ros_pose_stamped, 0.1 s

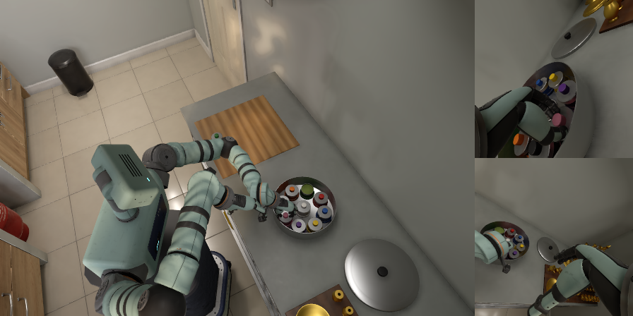R 404 21 368, 0 0 -100, 100 0 0, 81, tips 13 -10 103, 18 89 104, 3 90 105. L 530 157 57, 0 0 -100, -99 -12 0, 24, tips 12 -19 103, 18 -56 105, 3 -56 104. Base. Camera 489 -365 1232, -12 55 -82, 99 8 -9
right_pose: {position: {x: 0.4039, y: 0.0209, z: 0.3678}, orientation: {x: 0.707, y: 0.708, z: -0.002, w: 0.001}}
right_gripper: {position: 0.0806}
right_thumb: {thumb_x: 0.0126, thumb_y: -0.0103, thumb_z: 0.1033}
right_index: {index_x: 0.0178, index_y: 0.0890, index_z: 0.1043}
right_middle: {middle_x: 0.0034, middle_y: 0.0896, middle_z: 0.1053}
left_pose: {position: {x: 0.5297, y: 0.1573, z: 0.0565}, orientation: {x: -0.749, y: 0.663, z: 0.001, w: 0.000}}
left_gripper: {position: 0.0239}
left_thumb: {thumb_x: 0.0123, thumb_y: -0.0192, thumb_z: 0.1032}
left_index: {index_x: 0.0176, index_y: -0.0557, index_z: 0.1048}
left_middle: {middle_x: 0.0028, middle_y: -0.0557, middle_z: 0.1042}
base: {forward: 0.0000, left: 0.0000, turn_left: 0.000}

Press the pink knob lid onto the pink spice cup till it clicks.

right_pose: {position: {x: 0.4042, y: 0.0209, z: 0.3674}, orientation: {x: 0.706, y: 0.708, z: -0.002, w: 0.001}}
left_pose: {position: {x: 0.5298, y: 0.1579, z: 0.0704}, orientation: {x: -0.749, y: 0.663, z: 0.001, w: 0.001}}
left_gripper: {position: 0.0269}
left_thumb: {thumb_x: 0.0124, thumb_y: -0.0183, thumb_z: 0.1032}
left_index: {index_x: 0.0176, index_y: -0.0599, index_z: 0.1050}
left_middle: {middle_x: 0.0028, middle_y: -0.0585, middle_z: 0.1043}
base: {forward: 0.0000, left: 0.0002, turn_left: 0.000}
